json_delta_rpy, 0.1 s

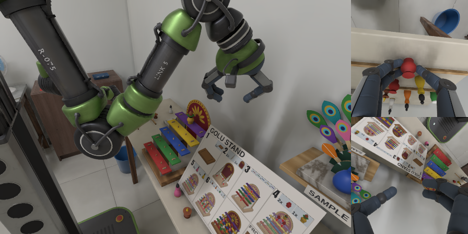R 461 -369 471, 25 23 -94, -67 74 0, 46, tips 0 -32 129, 12 31 130, -12 31 130. L 376 461 26, 34 0 -94, 0 100 0, 24, tips 0 21 145, 12 -21 147, -12 -20 147. Base. Camera 144 -664 666, 41 76 -51, 88 -48 -1

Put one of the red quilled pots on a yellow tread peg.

{"left": {"position": {"x": 0.5, "y": -2.1, "z": 13.8}, "grip": 0.07}}
